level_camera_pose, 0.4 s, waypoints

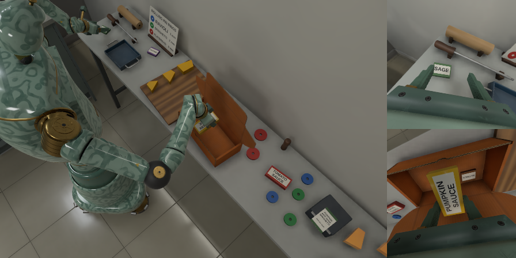R 61 1071 614, 34 91 23, -57 0 82, 52. L -535 1154 1274, 40 63 67, 85 2 -53, 80. Base. Camera 1227, -1 88 47, 100 1 0
R515768404534591523443500582052 L366788568540563567585502447080 B500500500

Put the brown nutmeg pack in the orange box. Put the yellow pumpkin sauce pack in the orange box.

R515767404534591523444500583048 L360791570540563567585502448080
